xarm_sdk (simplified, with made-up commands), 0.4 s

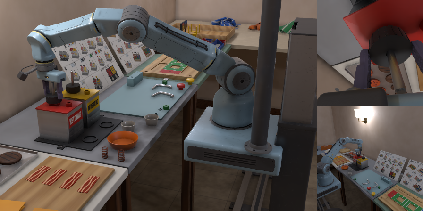R 686 232 158, 0 0 -100, -98 20 0, 53. Base. Camera -178 1432 688, 32 -87 -38, -94 -34 -1
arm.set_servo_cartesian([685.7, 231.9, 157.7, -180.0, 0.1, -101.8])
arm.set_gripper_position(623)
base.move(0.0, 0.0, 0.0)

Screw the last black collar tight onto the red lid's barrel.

arm.set_servo_cartesian([668.6, 216.7, 153.9, -180.3, -0.1, -155.2])
arm.set_gripper_position(558)
base.move(0.0, -0.1, 0.0)
